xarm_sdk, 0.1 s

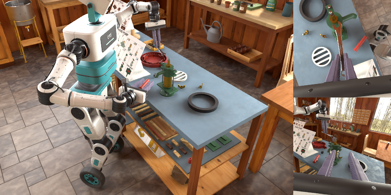R 443 -219 338, 16 98 -14, 99 -16 0, 40. L 347 311 290, 17 -18 -97, -79 -62 -3, 12. Base. Camera 785 -1251 1037, -26 77 -59, 95 31 -1
right.set_servo_cartesian([443.3, -219.1, 337.6, 178.3, -81.9, 82.4])
right.set_gripper_position(265)
left.set_servo_cartesian([347.1, 310.7, 290.3, -178.3, -14.1, -52.3])
left.set_gripper_position(79)
base.move(0.0, 0.0, 0.0)

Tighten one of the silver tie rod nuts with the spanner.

right.set_servo_cartesian([443.4, -219.0, 337.5, 178.2, -81.9, 82.3])
left.set_servo_cartesian([330.9, 313.7, 275.0, -179.7, -15.3, -45.0])
left.set_gripper_position(0)
